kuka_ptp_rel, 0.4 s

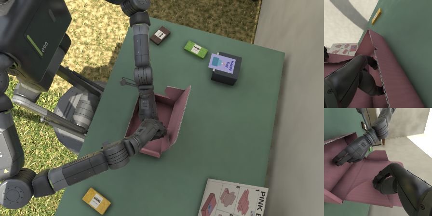R joints 36 51 -47 104 86 -37 -79, 504 -153 188, 65 18 -74, -7 98 18, 0, tips 15 41 124, 24 50 125, 6 49 124, -10 41 61, -21 41 55. L joints 49 20 -85 87 43 -36 -17, 432 -59 18, 35 -1 -94, -10 99 -5, 61, tips 13 -8 124, 23 -83 125, 6 -83 125, -10 -41 64, -21 -40 58. Torso joints 378. Base. Camera 544 -383 1153, -7 32 -94, 96 29 3

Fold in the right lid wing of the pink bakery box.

R: PTP_REL {A1 2.15, A2 -2.94, A3 0.11, A4 -4.94, A5 1.74, A6 -1.79, A7 -3.08}
L: GRIP(58.3)
L: SET_ring({ring_x 0.1, ring_y 0.1, ring_z 1.4})
